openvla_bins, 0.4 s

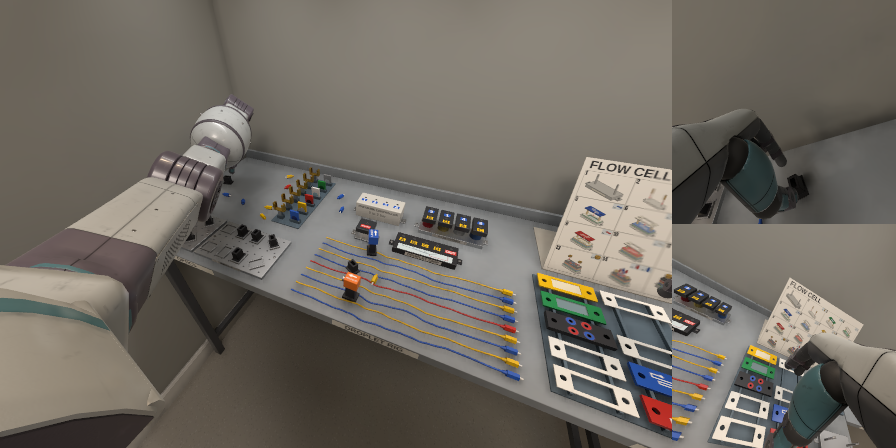R 480 140 359, 0 77 64, 59 -52 62, 119, tips 21 -14 152, 30 130 154, 6 130 155. L -434 -213 1025, 0 77 64, 100 7 -7, 19, tips 21 -30 153, 23 -86 155, 9 -54 93. Base. Head 36 40. Camera 561, 0 -77 -64

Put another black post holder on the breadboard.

128 128 128 128 128 128 255 128 128 128 128 128 128 128 128 128 128 136 135 128 126 127 43 128 128 128 128 128 128 128 128 128 128 128 128 128 128
